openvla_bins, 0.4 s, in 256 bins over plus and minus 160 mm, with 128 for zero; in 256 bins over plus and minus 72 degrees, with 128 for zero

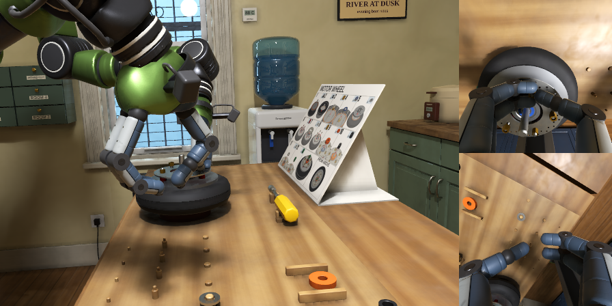R -71 41 428, 4 98 18, -81 14 -58, 16, tips 0 -17 130, 12 16 131, -12 16 131. L -58 39 790, 5 98 20, -5 20 -98, 0, tips 0 7 127, 12 -6 129, -12 -6 129. Base. Camera 284, -4 -98 -18

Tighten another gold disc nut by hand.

128 128 128 128 128 128 33 128 128 128 128 128 128 128 128 128 126 127 129 131 203 142 0 128 127 128 128 128 128 128 129 128 128 128 128
